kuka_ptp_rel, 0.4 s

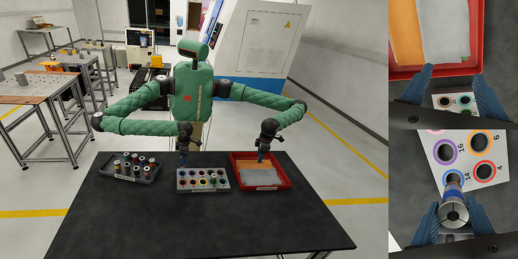R joints 80 38 -79 117 85 -98 -12, 663 -65 1006, -1 0 -100, 100 0 -1, 37. L joints 86 66 -79 116 91 -97 -55, 687 368 1057, 0 0 -100, 97 -26 0, 56. Torso joints 672. Base. Camera 1454 -87 1747, -83 8 -56, 4 100 7

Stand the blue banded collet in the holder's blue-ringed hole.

R: PTP_REL {A1 -2.06, A2 -0.24, A3 -1.27, A4 -0.39, A5 -2.64, A6 1.52, A7 -0.29}
R: GRIP(26.8)
L: PTP_REL {A1 -0.03, A2 0.04, A3 0.00, A4 -0.04, A5 0.00, A6 0.04, A7 -0.08}
